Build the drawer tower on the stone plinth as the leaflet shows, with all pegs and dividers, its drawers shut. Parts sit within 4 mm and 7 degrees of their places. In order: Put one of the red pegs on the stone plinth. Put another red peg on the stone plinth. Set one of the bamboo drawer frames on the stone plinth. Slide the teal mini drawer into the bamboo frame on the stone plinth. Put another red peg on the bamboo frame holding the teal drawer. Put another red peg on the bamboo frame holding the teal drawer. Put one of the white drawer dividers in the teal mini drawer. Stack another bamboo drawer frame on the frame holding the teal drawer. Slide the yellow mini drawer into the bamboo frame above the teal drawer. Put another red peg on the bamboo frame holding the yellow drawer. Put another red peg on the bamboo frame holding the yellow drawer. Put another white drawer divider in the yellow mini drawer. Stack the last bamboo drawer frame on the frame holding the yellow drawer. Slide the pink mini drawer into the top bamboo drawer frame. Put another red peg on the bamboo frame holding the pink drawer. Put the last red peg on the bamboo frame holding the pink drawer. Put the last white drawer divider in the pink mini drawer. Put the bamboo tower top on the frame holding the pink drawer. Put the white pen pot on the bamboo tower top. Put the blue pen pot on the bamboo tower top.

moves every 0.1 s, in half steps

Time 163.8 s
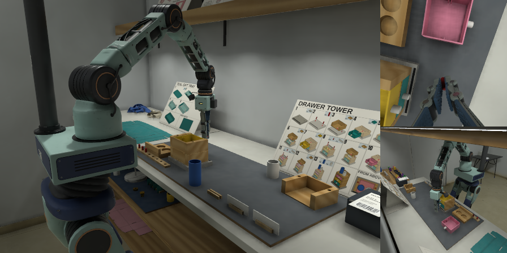C514 R516596584500600499546501589008e479474523

R500518500502500500500
R498506500
R498502500
hold
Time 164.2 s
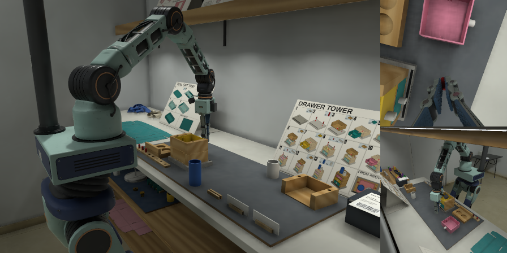C514 R516599584500600500546500589008e480475523

hold
R498506500495500490500
R496512502490500479500
R492518505485500471500
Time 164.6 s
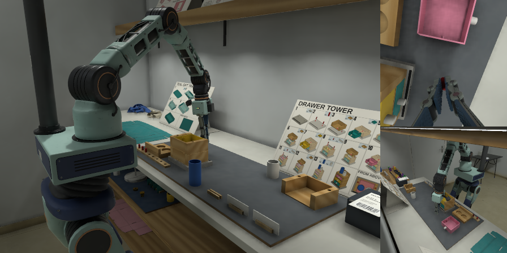C514 R515600584510599495546500589008e476476526

R494518503483500468500
R496520504482500464500
R494520505482500464500
R494518505485500467500
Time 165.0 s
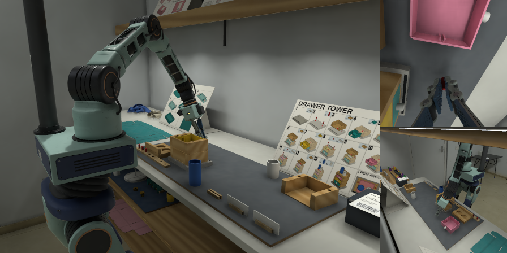C514 R514605585534592482546500589008e460481538

R496514502487500475500
R498508502493500487500
hold
hold
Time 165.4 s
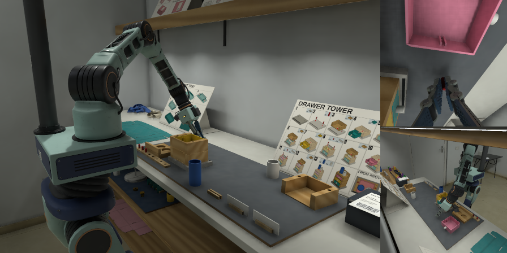C514 R514606585542588478546500589008e453486542

hold
R498510500
R500518500
R500514500
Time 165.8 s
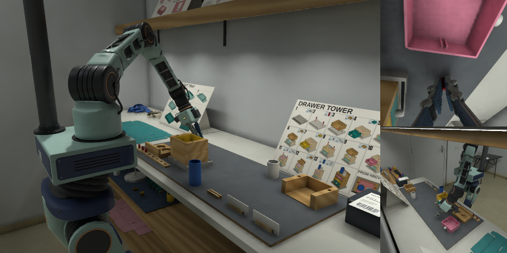C514 R514609585542588478546500589008e453488543

R500504500
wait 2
R500502500
R500504500
R500506500
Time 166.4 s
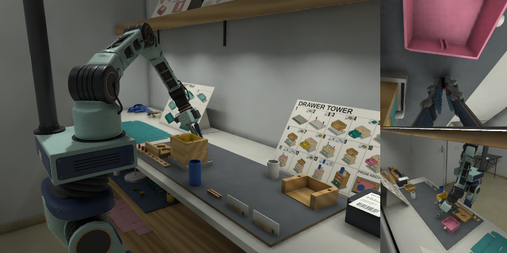C514 R514609585542588478546500589008e453488543

R500508502
hold
hold
R500504500
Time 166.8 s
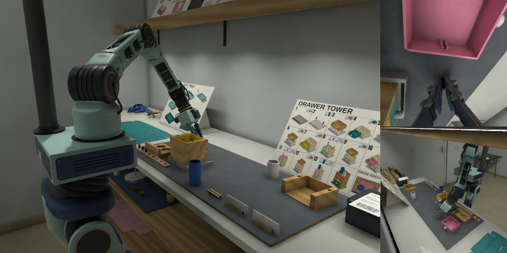C514 R514609585542588478547500589008e453488543

R500502500
hold
hold
R500502500500500500515
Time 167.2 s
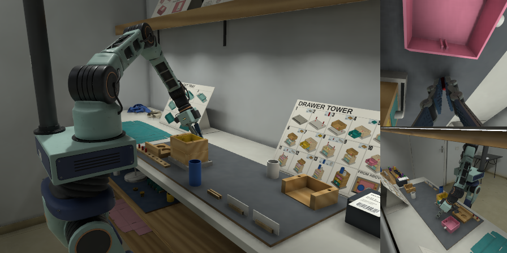C514 R514609585542588478546500589008e453488543

hold
hold
hold
hold
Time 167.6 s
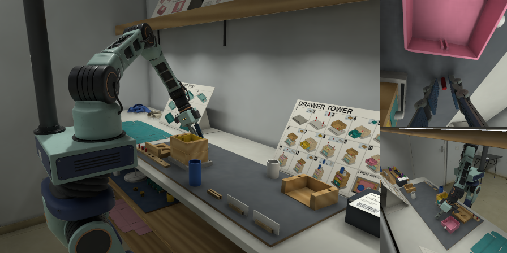C514 R514609585542588478546500589024e453488543

hold
hold
R500486500
R500470500
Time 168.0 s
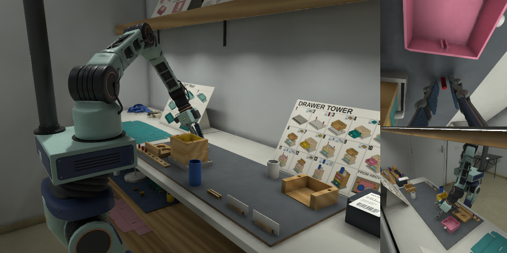C514 R514608585542588478546500589024e453487543

R500460500
R500458500e489474491
R500462500e489478491
R500468500e495482490
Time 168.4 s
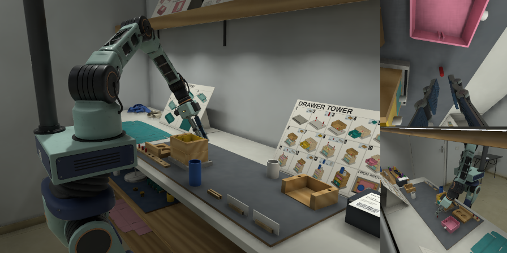C514 R514600585542588479546500589024e451482541

R500482498e499490494
Re500496498
hold
hold
hold
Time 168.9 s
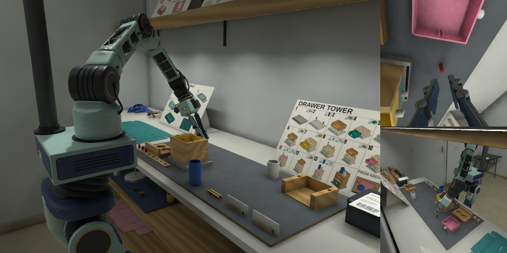C514 R514597585542588478546500589024e451480540

R500494500505500512500
R502488500512500523500
R504484498515500527500
R500486498515500529500
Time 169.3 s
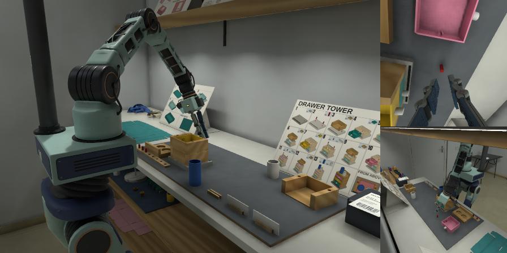C514 R514595585530594485546500589024e459475535

R502490500515500529500
R506496497513500529500
R508504497513500529500
R508506497515500525500
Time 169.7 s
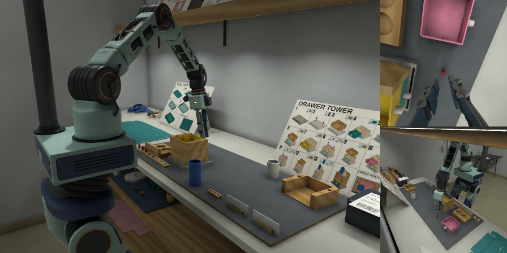C514 R514594585509599495546501589024e472473527

R508508495510500517500
R506508495505500510500
R504514498
R502516500
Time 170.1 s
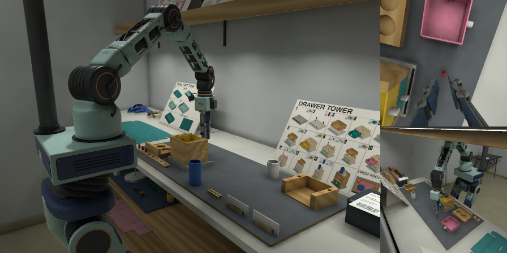C514 R516596584500600500546500589024e478474523

R500516500
R500516500
hold
hold
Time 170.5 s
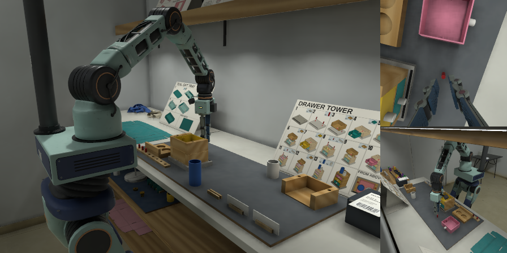C514 R516599584500600500546500589024e479476524

hold
hold
R498510502
R494522505
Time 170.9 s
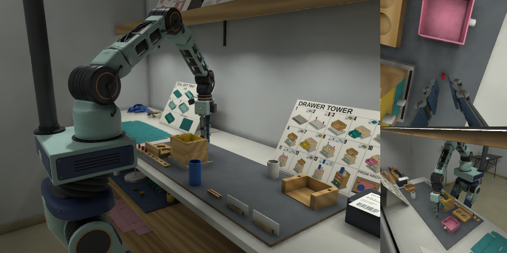C514 R515601584500600500546500589024e479476524

R492530505
R494530505
R498526502
R500522500
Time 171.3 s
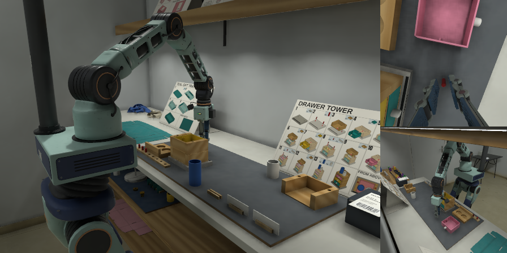C514 R515607585500600500546500589024e479480527

R500512500
hold
hold
R500508500
R500516500
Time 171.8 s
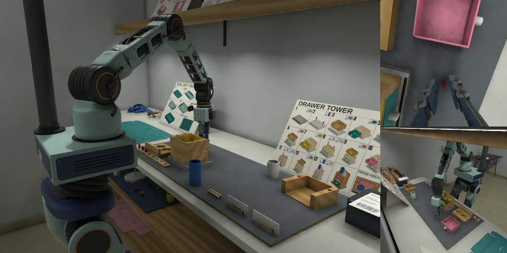C514 R514608585501600500546500589024e480481527

R500514500500500502500
hold
hold
hold
R500502500
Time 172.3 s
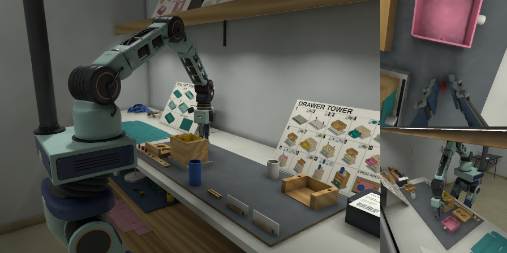C514 R514610585500600500546500589024e481483527

R502504500
R502506500
R500506500
hold
hold
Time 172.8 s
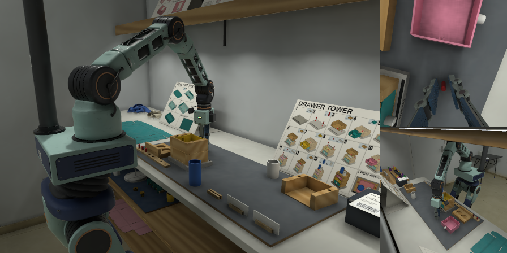C514 R515611585500600500546500589024e481483528

R500504500
R500502500
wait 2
R500488498
R500478498
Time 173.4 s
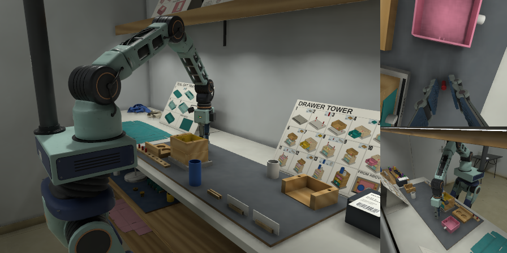C514 R515609585500600500546500589024e481482527

R500482498
hold
hold
R502500500500500500489
hold
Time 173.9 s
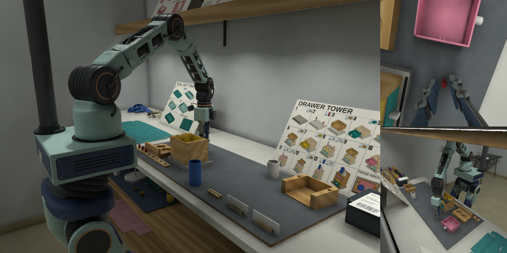C514 R515607585500600500546500589023e480481526

hold
hold
R500500500500500500487
hold
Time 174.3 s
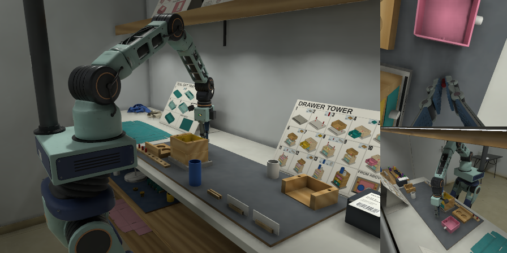C514 R515607585500600500546500589010e480481526

hold
hold
hold
hold
R500482500
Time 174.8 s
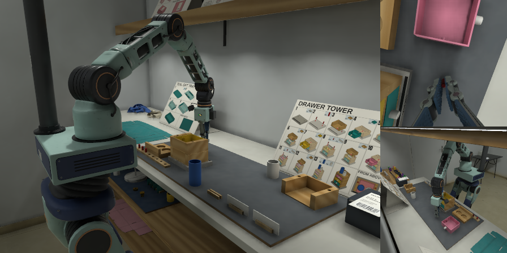C514 R515607585500600500546500589009e480481526

R498462500
R496436496500502500500
R491418493500506500500
R476408484500512500500
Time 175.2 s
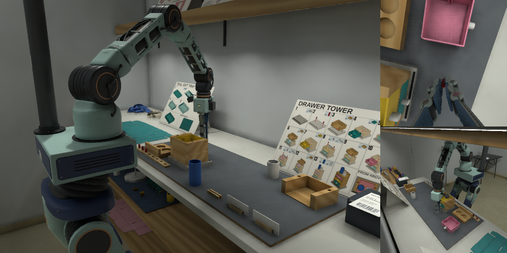C514 R514594584500600501548499588009e478472522

R461412474498518500500
R446420463498526500500
R433436457498530502500e440432462
R424450449498534502500
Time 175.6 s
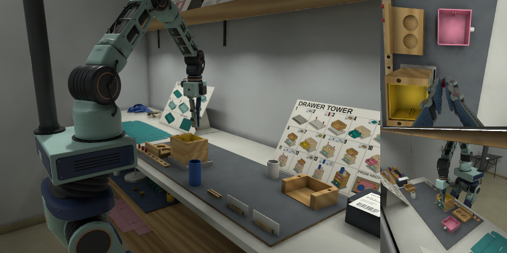C514 R503577576500600501563499577009e466456513

R420462446498538502500
R424474447498538502500
R431482455498532502500
R455500470498522500500
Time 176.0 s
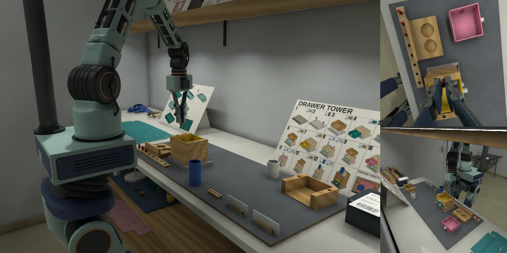C514 R486570565500600500582500558009e454445504

R476518486498512500500
R489522495
R498516498
hold
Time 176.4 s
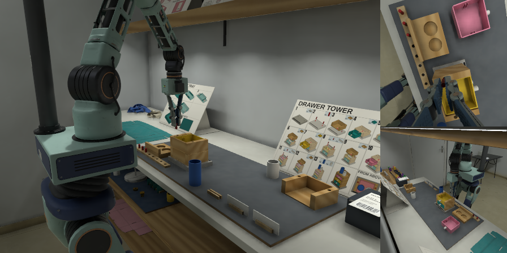C514 R483574563500600499585500553009e453445504

hold
hold
R502502498511500507500
R504502498517500512500
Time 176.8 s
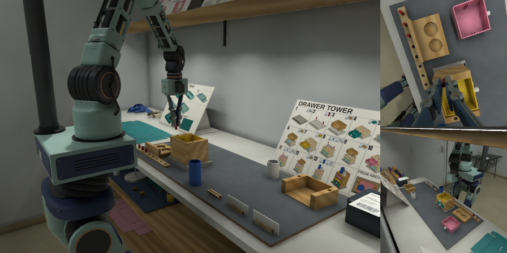C514 R483574563498600502585500553009e454445503

R504500498515500509500
hold
hold
R500500500
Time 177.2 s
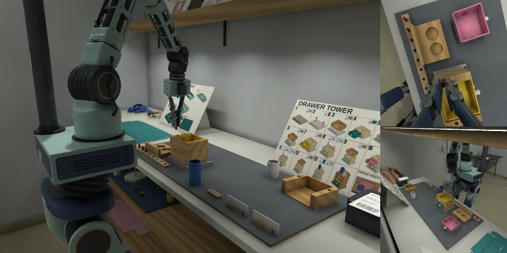C514 R484574563495599509585500553009e457444500

hold
hold
R500500500491500495500
R500500498483500490500
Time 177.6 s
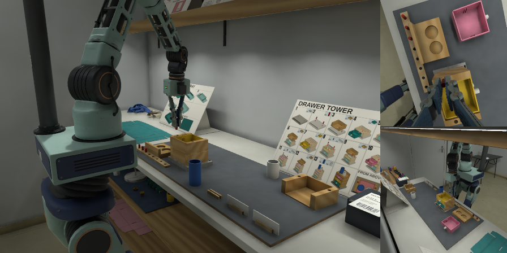C514 R484574562497600505584500553009e456444501

R500500500485500491500
hold
hold
hold
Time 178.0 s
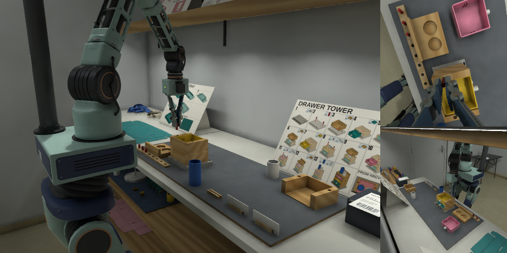C514 R484574563500600500584500554009e454445504

hold
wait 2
R502512496
R503522492
R503526494
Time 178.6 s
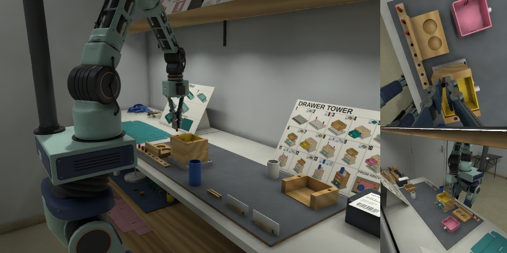C514 R484577562499600500584501554009e455446505

R502524498
R500522500
R500518500
R500518502
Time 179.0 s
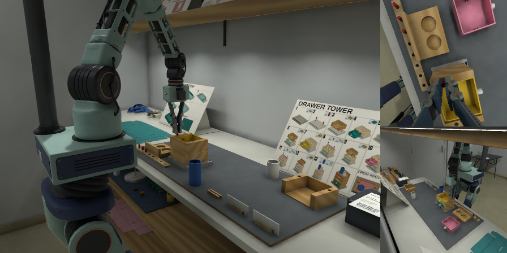C514 R484581561499600500584501554009e456448507

R500514502
R500508502
hold
hold
